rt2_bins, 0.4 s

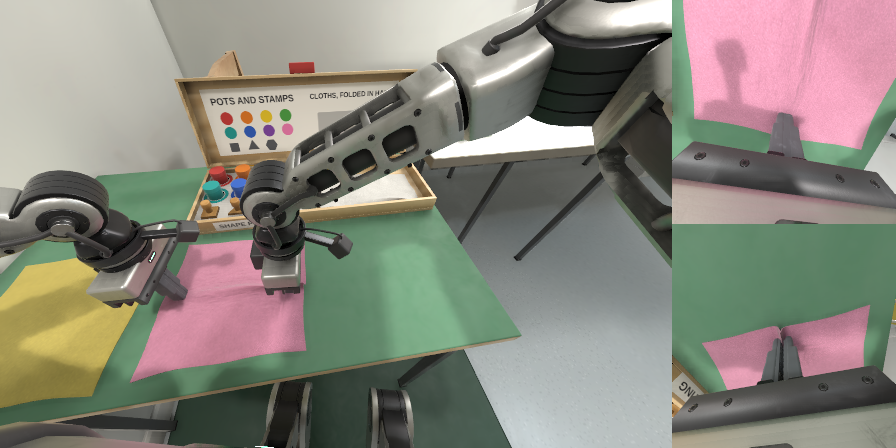R 311 102 14, 0 5 -100, -99 -16 0, 3. L 281 298 14, 1 -5 -100, -99 -16 -1, 0. Base. Head 4 47. Camera 119 5 386, 68 5 -73, 7 -100 0

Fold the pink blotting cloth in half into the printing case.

0 128 128 128 128 128 128 251 128 128 132 128 128 128 255 128 128 128 128 128
